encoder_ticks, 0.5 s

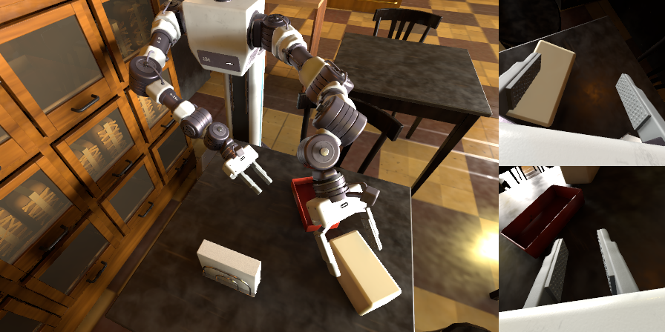R joints 83 -11 -115 73 1 -14 -84, 536 349 784, 31 86 -40, 94 -34 0, 40. L joints 82 46 -54 48 -57 -55 -72, 721 603 907, 49 58 -65, 77 -64 2, 104. Torso joints 559. Camera 998 482 1419, -62 -25 -74, -37 93 0
2988,1927,735,2877,2060,1894,1089,40,2986,2576,1437,2592,1394,1417,1234,104,559

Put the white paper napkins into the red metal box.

2989,1925,736,2875,2057,1896,1090,104,2987,2409,1488,2575,1308,1195,1438,104,559
